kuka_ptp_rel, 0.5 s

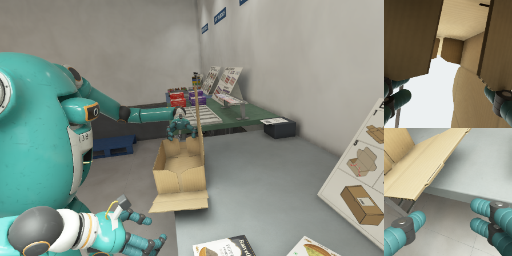R joints -23 52 6 129 -113 34 -99, 342 -307 829, 69 45 -57, 41 -89 -21, 47, tips 0 -33 145, 12 32 147, -12 31 147. L joints 38 42 -20 75 -56 79 9, 473 145 897, -6 -98 -21, 99 -4 -10, 79, tips 0 48 146, 12 -48 147, -12 -48 147. Torso joints 472. Base. Camera 402 -735 1197, 12 95 -29, 98 -16 -9

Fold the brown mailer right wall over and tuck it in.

R: PTP_REL {A1 4.32, A2 -0.86, A3 -2.09, A4 -1.47, A5 -2.95, A6 1.84, A7 2.14}
R: GRIP(46.8)
L: GRIP(80.6)
L: SET_thumb({thumb_x 0.0, thumb_y -0.1, thumb_z -1.0})
